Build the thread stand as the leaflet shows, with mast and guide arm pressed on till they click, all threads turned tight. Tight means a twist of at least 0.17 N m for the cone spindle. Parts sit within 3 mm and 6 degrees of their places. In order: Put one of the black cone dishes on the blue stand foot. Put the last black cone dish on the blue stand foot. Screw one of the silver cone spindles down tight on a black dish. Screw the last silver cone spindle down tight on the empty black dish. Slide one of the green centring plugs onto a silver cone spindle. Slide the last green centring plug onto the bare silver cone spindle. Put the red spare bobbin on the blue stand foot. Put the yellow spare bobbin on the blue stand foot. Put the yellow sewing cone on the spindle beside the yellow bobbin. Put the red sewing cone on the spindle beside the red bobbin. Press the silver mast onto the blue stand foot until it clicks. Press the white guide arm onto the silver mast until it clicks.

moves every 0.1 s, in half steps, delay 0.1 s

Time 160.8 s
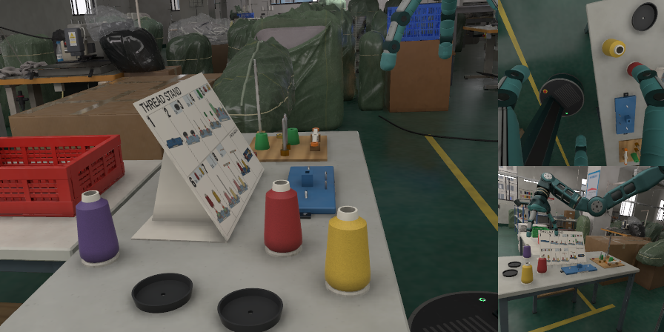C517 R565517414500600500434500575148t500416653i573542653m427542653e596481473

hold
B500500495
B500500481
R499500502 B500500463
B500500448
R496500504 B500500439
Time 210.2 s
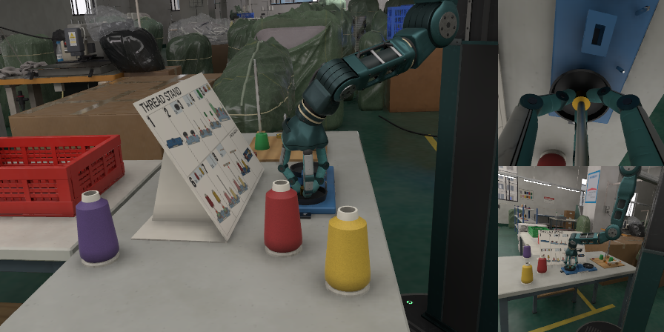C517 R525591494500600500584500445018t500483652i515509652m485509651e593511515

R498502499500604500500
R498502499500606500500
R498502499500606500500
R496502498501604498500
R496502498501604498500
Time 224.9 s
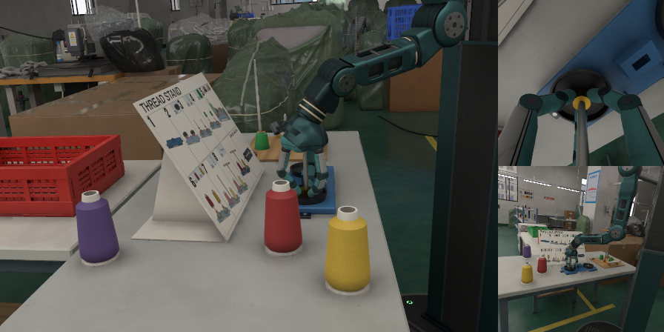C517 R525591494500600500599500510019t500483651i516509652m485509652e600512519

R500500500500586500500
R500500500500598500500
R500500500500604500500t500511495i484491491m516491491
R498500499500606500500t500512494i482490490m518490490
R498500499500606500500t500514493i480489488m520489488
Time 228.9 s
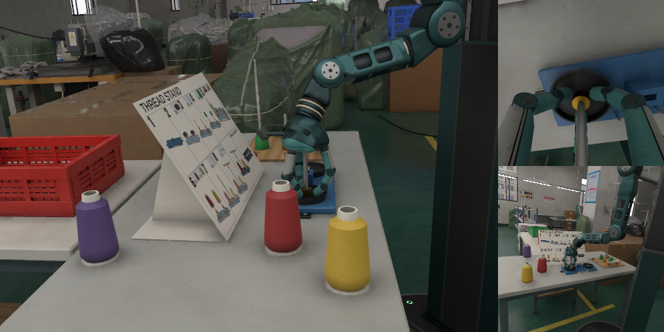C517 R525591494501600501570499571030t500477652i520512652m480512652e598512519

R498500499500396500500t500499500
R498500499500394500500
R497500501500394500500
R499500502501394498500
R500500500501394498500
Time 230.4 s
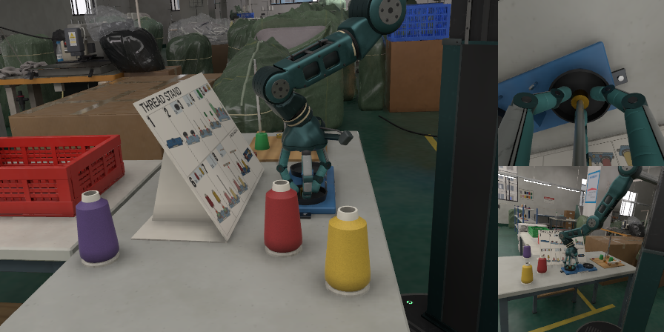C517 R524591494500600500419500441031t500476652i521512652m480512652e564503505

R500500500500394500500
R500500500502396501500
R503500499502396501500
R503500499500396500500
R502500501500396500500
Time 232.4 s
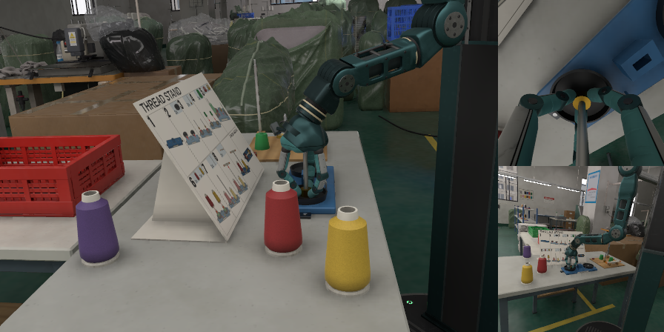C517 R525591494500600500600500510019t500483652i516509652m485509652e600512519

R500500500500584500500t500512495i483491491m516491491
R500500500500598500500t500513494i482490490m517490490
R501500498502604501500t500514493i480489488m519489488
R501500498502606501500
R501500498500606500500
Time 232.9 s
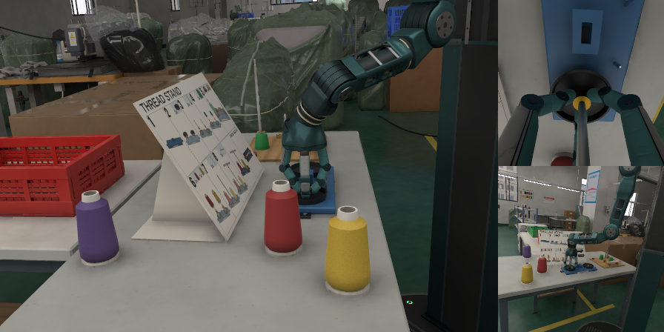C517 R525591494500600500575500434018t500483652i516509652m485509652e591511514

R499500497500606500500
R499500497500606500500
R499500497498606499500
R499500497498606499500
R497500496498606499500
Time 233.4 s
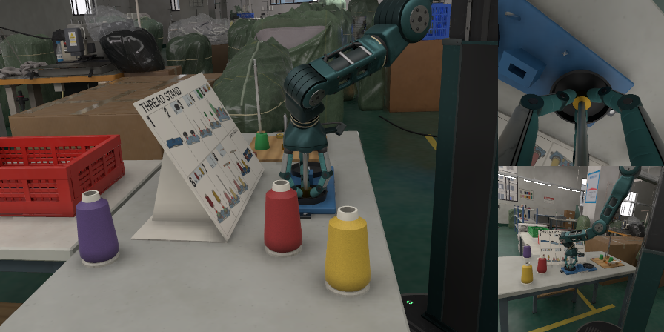C517 R525591494500600500485500401018t500483652i516509652m485509652e575507505

R497500496498606499500
R497500496500606500500
R497500496499606502500
R496500498497606501500
R496500498497608501500
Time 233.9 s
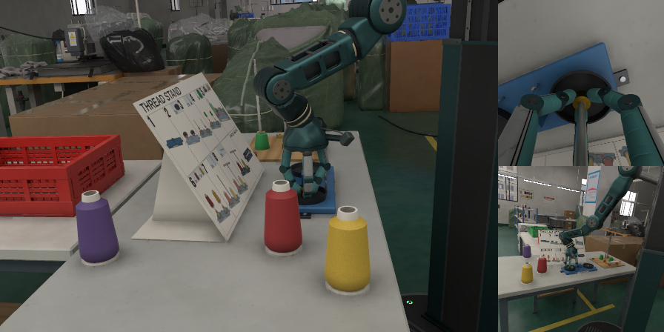C517 R525592494500600501409501459018t500483652i516509652m485509652e563502506

R496500498499608502500
R496500498499606502500
R496500498498606504500
R496500500498606504500
R496500500499606502500
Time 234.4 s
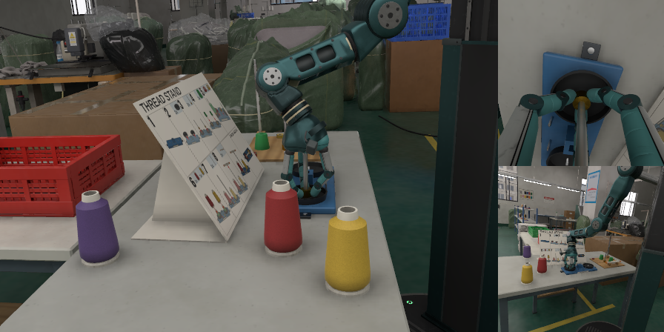C517 R525592494500600501417500555018t500483652i516509652m485509652e569506514

R496500500499606502500
R496500500499606502500
R497500501501606503500
R497500501501606503500
R497500501501604503500
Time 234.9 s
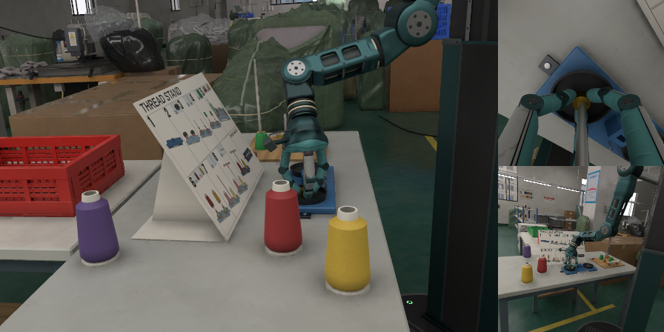C517 R525592494501600501502499600018t500483652i516509652m485509652e586511518

R499500502501602503500t500512494i485492492m516491491
R499500502502592501500t500504498i494497497m506496497
R499500502500578500500t500499500i501500500m499500500
R499500502499568502500t500499500
R500500500499544502500t500498500i501501500m499501500
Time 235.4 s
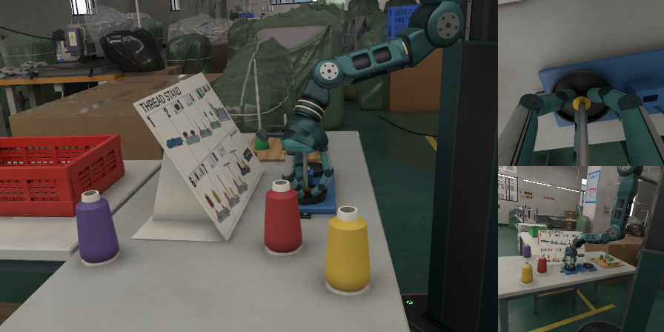C517 R525592494501600500579499561021t500482652i517510652m483510652e599512519

Rt500498500i502501500
Rt500498500i502501500m499500499
hold
hold
hold
R502500501501472498500
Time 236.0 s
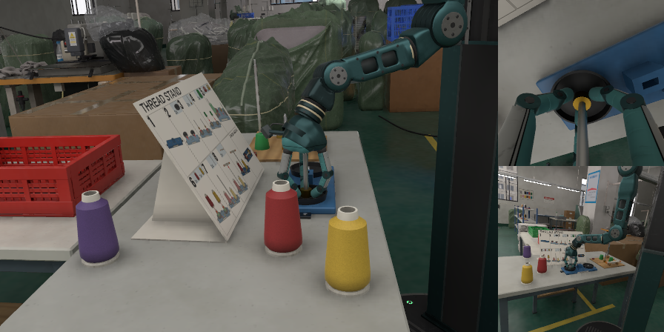C517 R524592494500600500589500545026t500479652i519511652m481511652e600512519

R502500501501442498500t500499500
R500500500500426500500t500498500m499501501
R498500499500412500500i501500500
R496500500499400502500
R497500501499394502500
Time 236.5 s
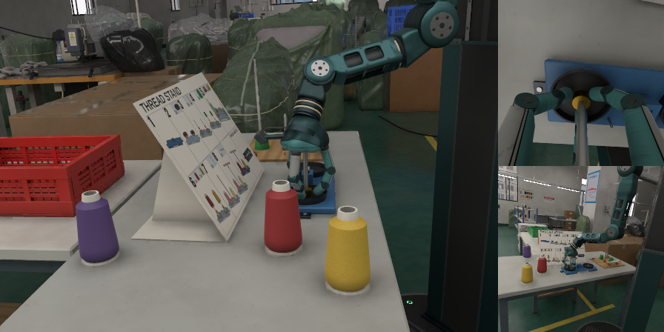C517 R525592494501600501546499589028t500478652i519511652m480511652e595512518

R497500501500392500500
R498500499501392498500
R500500500501392498500
R500500500501394498500
R500500500501394498500
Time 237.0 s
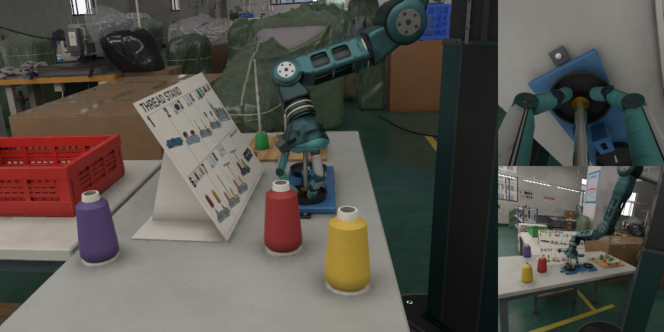C517 R525592494499600500449499586029t500477652i520511652m480511652e578509517

R500500500501394498500
R500500500501392498500
R498500499501394498500
R498500499501394498500
R501500498500394500500
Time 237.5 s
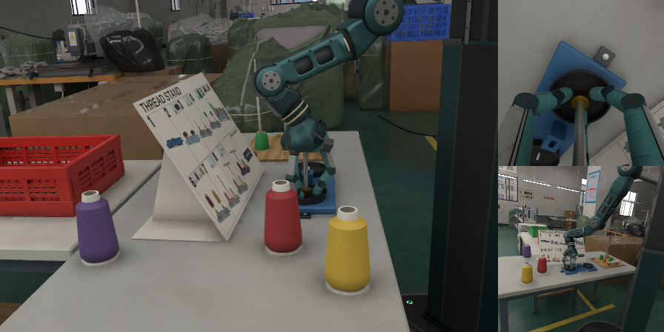C517 R524592494500600501400500502029t500477652i520511652m480511652e564503510

R501500498500394500500
R501500498501394498500
R500500500500392500500
R500500500500392500500
R502500501500394500500
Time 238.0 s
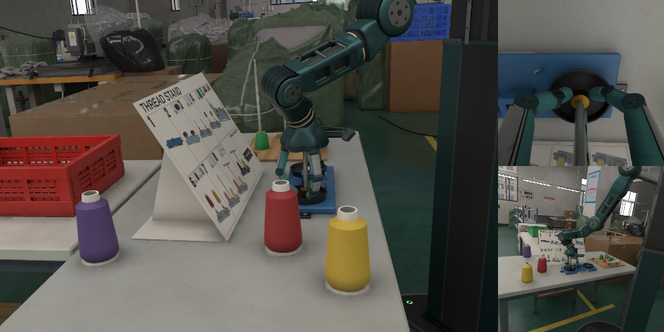C517 R524592494500600500446500416029t500477652i520511652m480511652e567504504

R500500500500394500500
R502500501500394500500t500502500i498499500m502499500
R502500501500394500500t500504500i496498500m504498500
R502502501502402501500m504497500
R500500500502438501500t500504500i501500500m504497500
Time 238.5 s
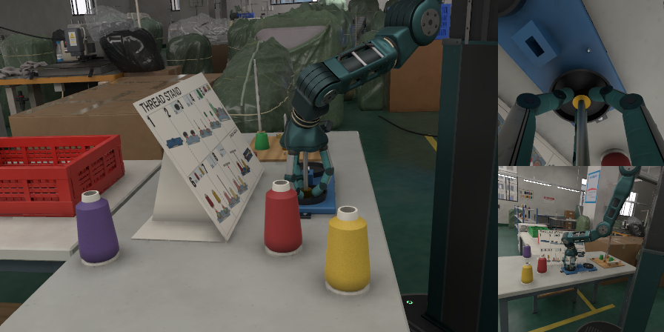C517 R524591494501600500542500409024t500480652i518511652m482510653e583509509

R500500500t500504500m504497500
Rt500499500i498499499m501499499
Rt500505497i490494496m509495495
Rt500511494i483490492m516491491
Rt500511495i485492493m514492492
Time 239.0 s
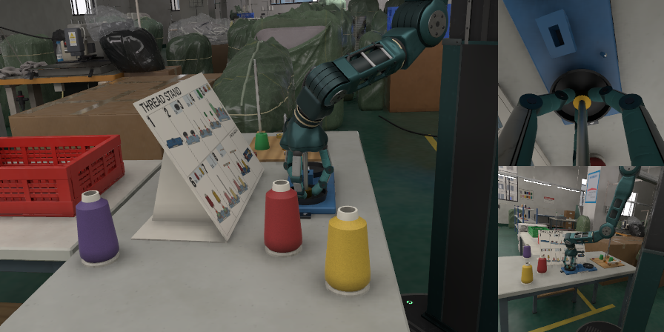C517 R524592494500600501558500418020t500482652i517510652m485509652e587510511

R500500500499522502500
R500500500499564502500
R500500500500592500500
R500500500501600498500i486492493m514491492
R501500498500600500500t500512494i484491491m516490490
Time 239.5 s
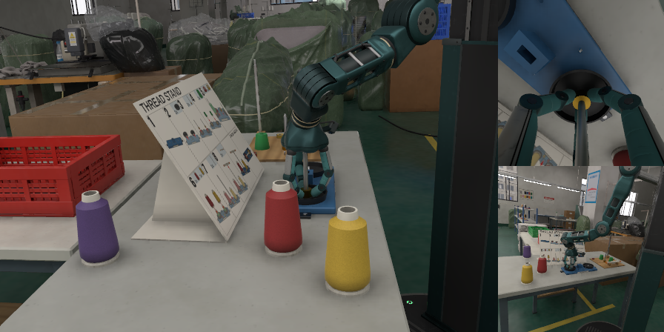C517 R525592494500600500511500401019t500483651i516510652m485508652e581509508

R499500497500600500500t500514493i482489490m518489489
R499500497498600499500m519488488
R499500497498602499500m518488489
R499500497500600500500i482489490m518488489
R499500497500600500500m518488489
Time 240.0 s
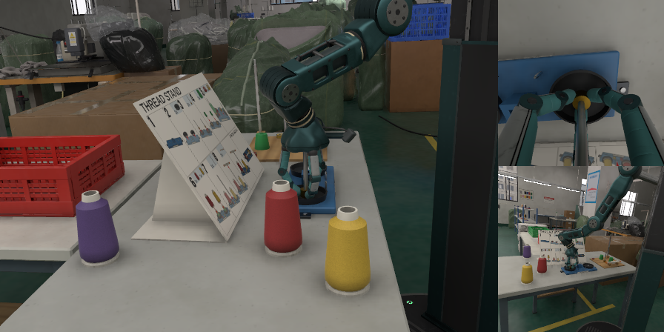C517 R525592494500600500425500434018t500483651i516509652m486508652e566503504

R499498497500600500500m518488489
R497498496499602502500m518488488
R496500498499602502500t500512495i485491492m516489491
R496500498497600501500t500514494i483490491m518488489
R496500498499600502500t500515493i482489490m518487488
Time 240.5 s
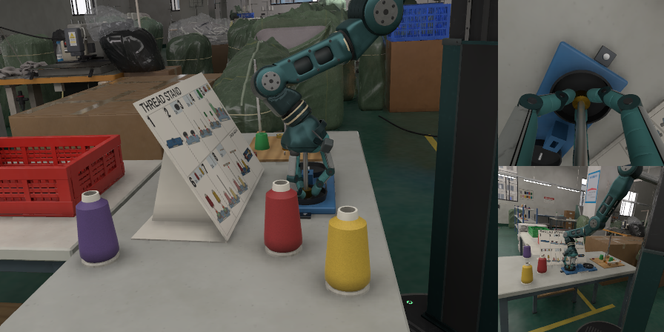C517 R525592494501600501403500523019t500482652i516509652m485509652e564503510

R496500498499602502500t500512494i485491492m516488490
R496500498499602502500t500514493i484490491m518487489
R496500498499602502500i483489490m519486488
R498500499501602503500t500515492m518486488
R498500499501602503500i484490490m519485487
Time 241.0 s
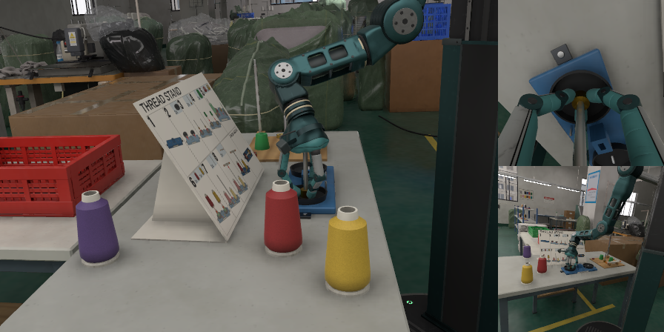C517 R525592494501600500463500593018t500482652i515509651m485509652e576508516

R498500499499600502500t500513493i486491492m517486488
R498500499499600502500t499515492i484490490m519485487
R500500500499578502500i484490491m519485487
R500500500499538502500t499512495i487492493m517485489
Rt499513494i485491491m519484487
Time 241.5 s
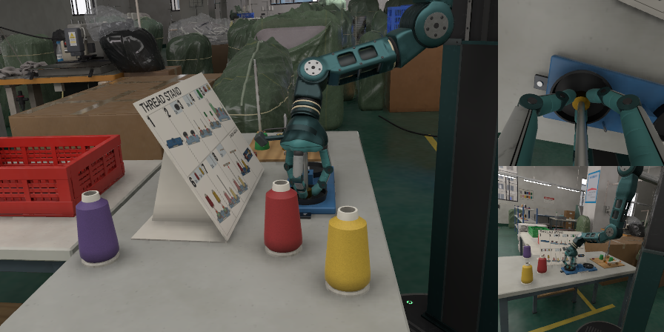C517 R525592494500600500542500591018t500483651i515509651m484509652e593511518

R498500499502502501500t499514493i483490490m520484486
Rt499514493m519484487
Rt499514493m518484487
R498500499500502500500t499523486i472484480m530478475
R498500499500504500500t499534475i460477462m542472456
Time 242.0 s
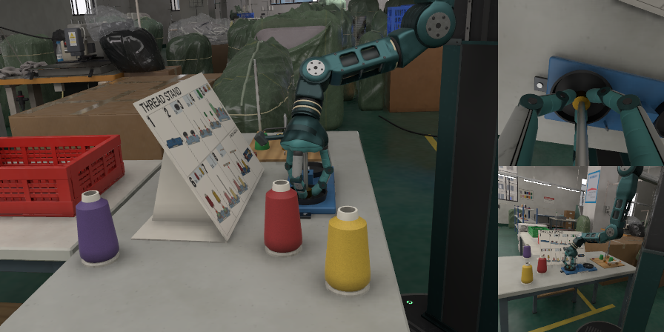C517 R525592494500600500543500590018t500483651i515509652m484509652e594511518

R498500499500510500500t499535474i459477460m543472454
R500500500500516500500t499535474m543472454
R499500502500524500500t499534475m543472455
R499500502500534500500t499534474m542472454
R500498500500542500500t499534474i460477461m542472454
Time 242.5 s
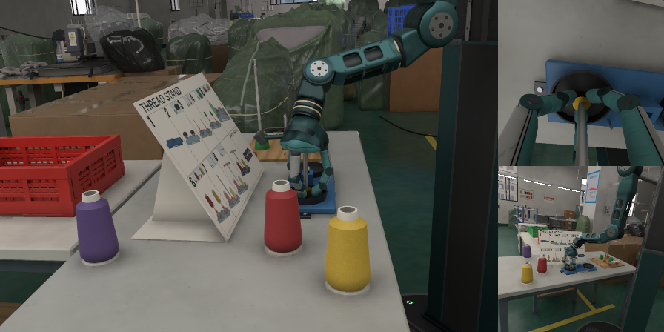C517 R525592494500600500556500583017t500484651i515508651m485509652e595512518

R500498500500546500500t499534474m543472454
R500500500500548500500t499534475m543472454
R500500500500550500500t499534475i460477462m543472454
R500498500500542500500t499534475m543472454
R503498504502522501500t499531477i458476460m543472453
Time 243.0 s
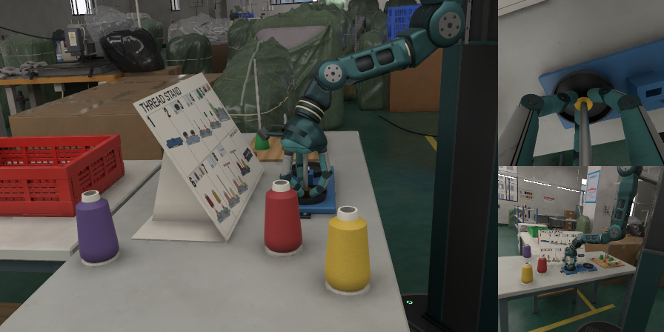C517 R524592493500600500584500554016t500487649i516510651m485509652e599512519

Rt499530478i457476460m542472456
Rt499530478i458477460m543472455
R505500503t499530478i458477460m543472455
Rt499516491i475486484m526483482
Rt500499500i499500500m501500500
Ri501500500m500500501
Rt500499500i501501500m500500499
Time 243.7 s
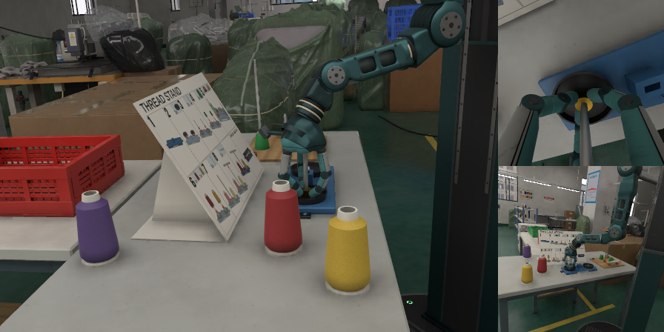C517 R524591494500600501587500549018t500487650i516510652m483510653e599512519

Rt500499499i501501499m500500499
Rt500499499i501501499m499501499
Rt500493501i505503500m495503500
Rt500491502
Rt500491502i503502501
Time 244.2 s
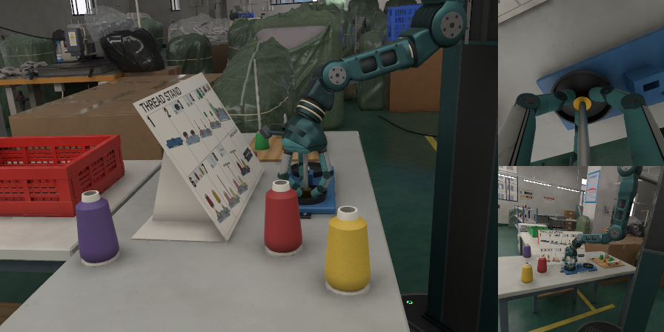C517 R524592494500600501587500549026t500481650i520511651m480511652e600512519

Rt500496501
Rt500499501
hold
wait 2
R500482500
R500458500
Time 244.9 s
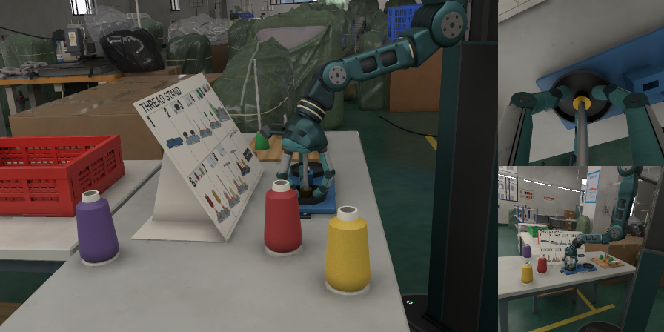C517 R525592494500600501587500549036t500474652i523513652m477513652e600512519

R500430500
R500410500
R501400503499498502500
R499400506498492504500
R501418516496478512500
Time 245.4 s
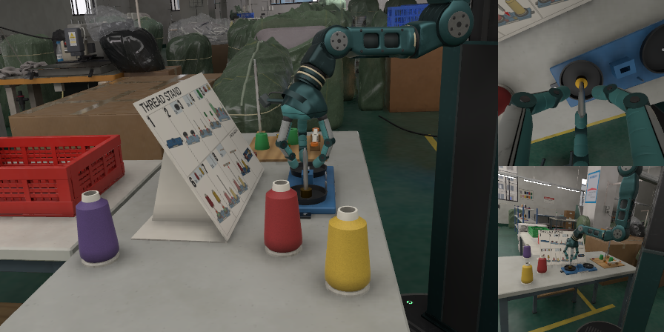C517 R525572494499600500587501549036t500474652i523513652m477513652e604512520

R502442528496464521500
R501462534501454525500
R501476538504450529500
R502484541508448529500
R499490542514446529500
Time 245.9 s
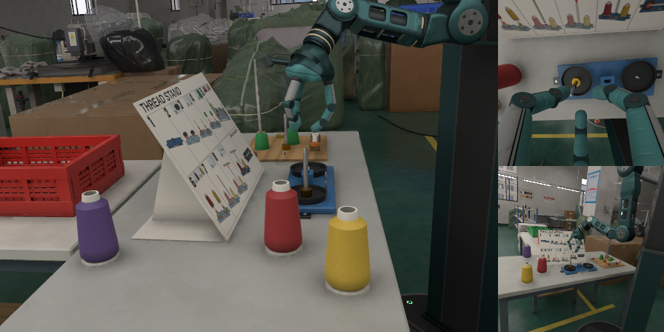C517 R525556501481598496564516575036t500474652i523513652m477513652e612511520

R497494546521440530500
R498498553528436529500
R498500557538434528500
R498502562547430526500
R498504564553428520500
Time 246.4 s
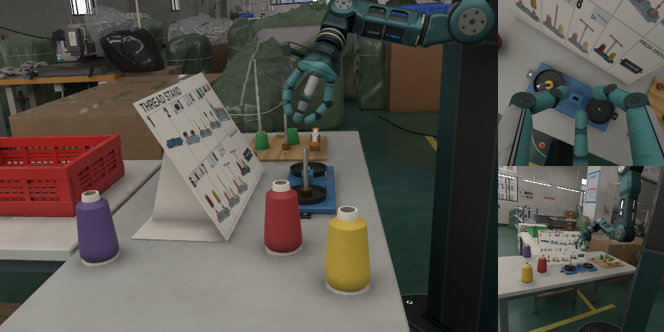C517 R524555515456590498508506599036t500474652i523513652m477513652e614510515

R498504564558430513500
R498506564562432506500
R497506565564434501500
R498508566564434496500
R498508566565434490500
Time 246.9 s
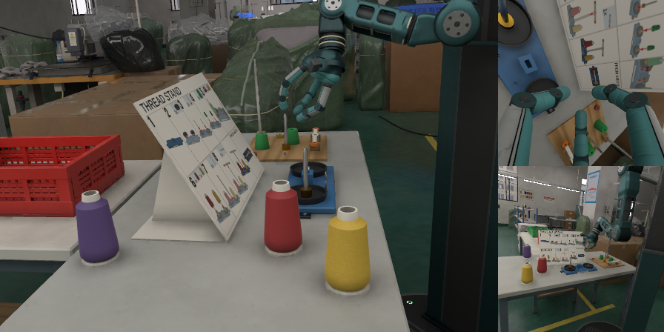C517 R523556533443581510449455573036t500474652i523513652m477513652e608511516

R497508565566436484500
R494508566565436481500
R495508569564436478500
R495508569563436473500
R495506569560434469500
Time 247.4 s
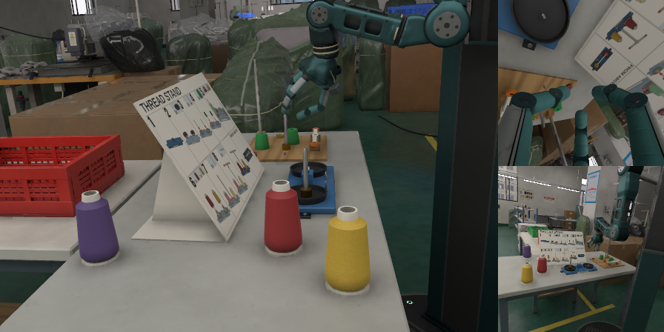C517 R523558552444580523418443496036t500474652i523513652m477513652e603512518

R495506569555432465500
R494506571551432460500
R492506570545430458500
R492506570537428453500
R494504571528428452500
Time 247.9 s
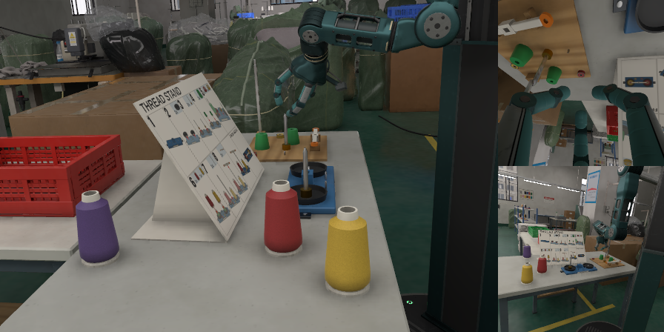C517 R522561571455585529432489427036t500474652i523513652m477513652e598512520

R493504568519430453500
R491504563508434457500
R492504556500438460500
R494502553495442462500
R496502549488444465500
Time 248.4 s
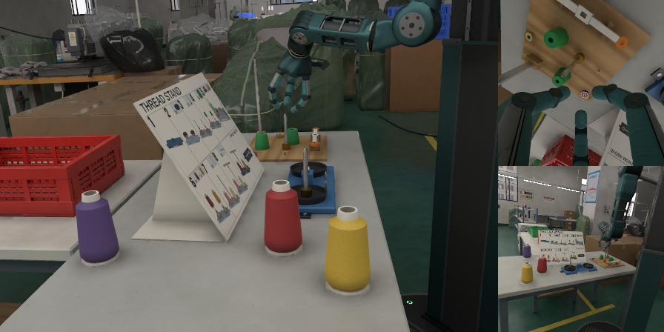C517 R522562588479596518492517402036t500474652i523513652m477513652e589511526

R497504546484450470500
R498508535487462478500
R499510524489474486500
R501506512493486492500
hold
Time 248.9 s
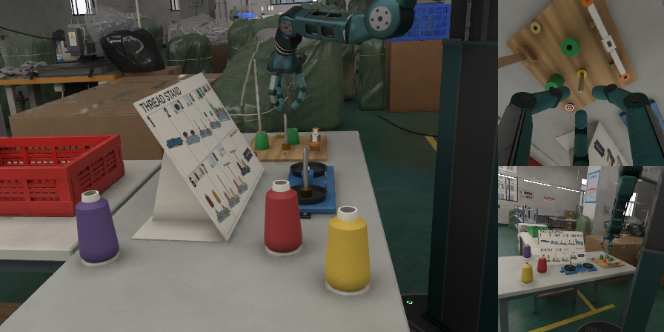C517 R521565599499600501534502406036t500474652i523513652m477513652e578507538

hold
hold
hold
R498514499
R497532496
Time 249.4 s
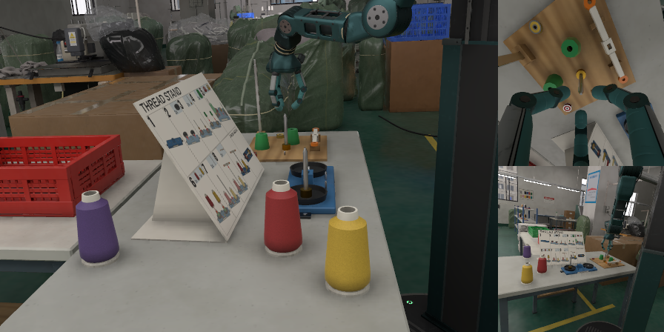C517 R522565599500600500536500407036t500474652i523513652m477513652e577506539

R499552497
R500566500500498500500
R500572500
R500574500
R500570500
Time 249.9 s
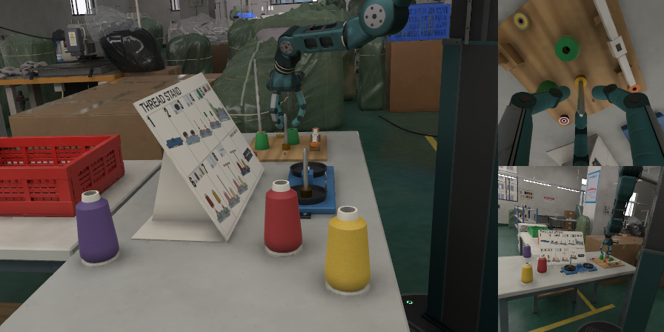C517 R521579599501600500537500407036t500474652i523513652m477513652e576505540

R500560500
R500544500
R500528500
R500512500
hold
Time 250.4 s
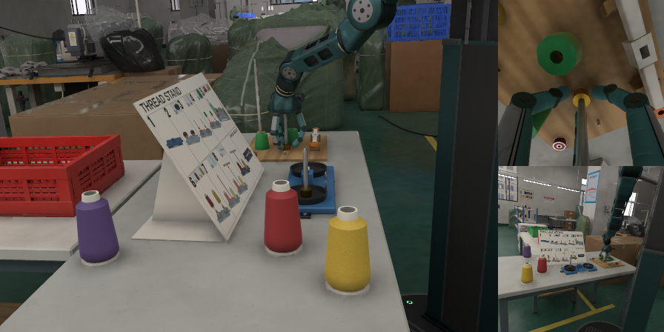C517 R521594599500600500537500407036t500474652i523513652m477513652e570502545

hold
Rt500503500i498499500m502499500
Rt500508500i493496500m507496500
Rt500502499i498499499m502499499
Rt500507497i491495496m509495496
Rt500504500i497498500m503498500
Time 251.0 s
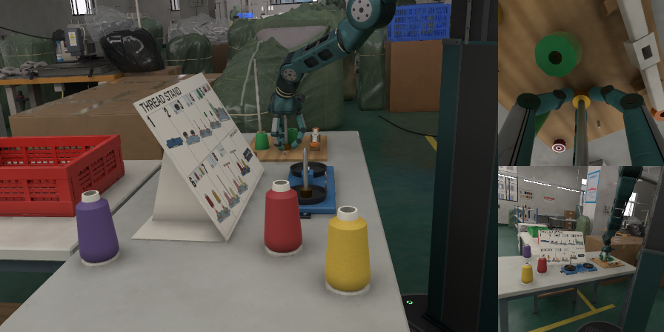C517 R521594599500600500537500407026t500479652i519511652m481511652e570502545

Rt500502501
Rt500501499i497498499m502499499
R501502498t500507495i489493493m511494493
Rt500513493i482490489m518490489
Rm516491490
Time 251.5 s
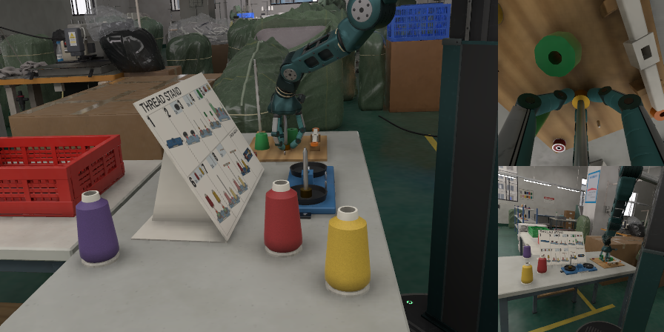C517 R521594599500600500537500407021t500481651i516509651m484509651e570502545

Rm515491491
hold
R500496500
R499482502
R500468500
